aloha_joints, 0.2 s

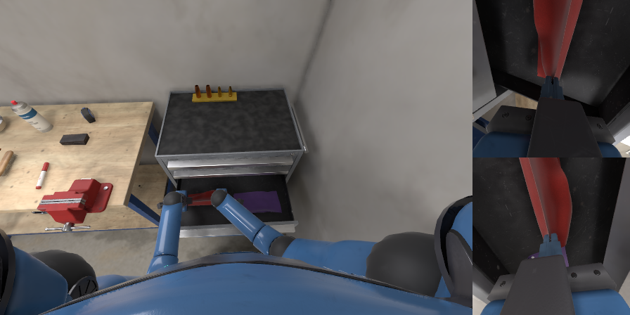R joints -43 9 66 -15 -62 -42, 443 50 730, 34 0 -94, 94 0 34, 2. L joints 4 -8 86 1 -59 -95, 441 239 731, 33 0 -94, -94 -1 -33, 2. Torso joints 744. Base. Camera 100 -3 1657, 54 -3 -84, -5 -100 0
[0.077, -0.141, 1.503, 0.025, -1.025, -1.651, 0.02, -0.746, 0.159, 1.161, -0.266, -1.080, -0.726, 0.02, 0.744, 0.000, 0.000, 0.000]

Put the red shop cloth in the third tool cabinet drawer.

[0.083, -0.139, 1.445, 0.022, -1.075, -1.656, 0.00, -0.752, 0.163, 1.097, -0.182, -1.090, -0.747, 0.00, 0.744, 0.000, 0.000, 0.000]
